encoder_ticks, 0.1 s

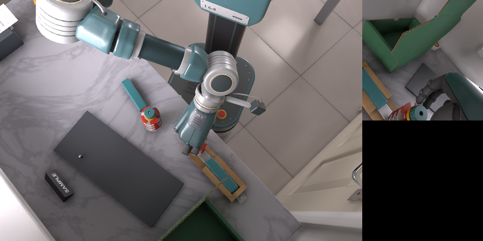R joints 116 13 -104 119 -106 84 -66, 434 84 135, -1 0 -100, 99 -11 -1, 31, tips 14 24 124, 24 70 125, 6 70 125, -10 41 63, -22 40 56. Torso joints 635. Camera 609 119 981, -23 -11 -97, -40 92 -1
3366,2196,863,3407,843,3009,1297,31,14,24,124,24,70,125,6,70,125,-10,41,63,-22,40,56,635

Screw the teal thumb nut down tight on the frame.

3376,2200,876,3402,861,3015,1286,49,15,13,124,24,81,125,6,81,125,-10,41,65,-22,40,58,635
